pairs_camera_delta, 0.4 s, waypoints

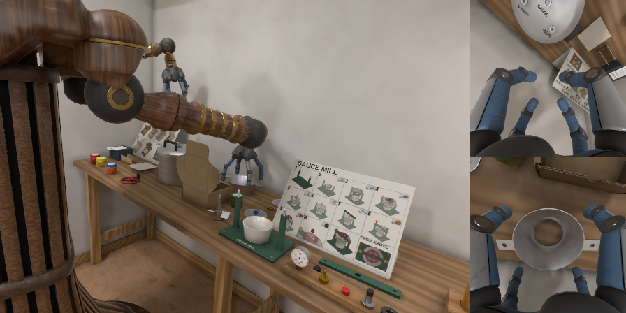R 41 110 1382, -8 97 24, -26 -25 93, 183, tips 0 -101 179, 101 0 179, 0 102 179, -101 0 179. L -334 -340 1528, 6 84 54, -66 44 -61, 69, tips 0 45 179, 45 0 179, 0 -44 179, -44 0 178. Base. Camera 1304, 8 -97 -25

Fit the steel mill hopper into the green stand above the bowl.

R: position x=-2 y=+21 z=+6 rotation rx=+0.0 ry=+0.1 rz=-0.1 thumb thumb_x=+0 thumb_y=+0 thumb_z=+0 index index_x=+0 index_y=+0 index_z=+0 middle middle_x=+0 middle_y=+0 middle_z=+0 ring ring_x=+0 ring_y=+0 ring_z=+0 | L: position x=+0 y=+0 z=+0 grip=-1 thumb thumb_x=+0 thumb_y=+0 thumb_z=+0 index index_x=+0 index_y=+0 index_z=+0 middle middle_x=+0 middle_y=+0 middle_z=+0 ring ring_x=+0 ring_y=+0 ring_z=+0 | base forward=+0 left=+0 turn_left=+0.0
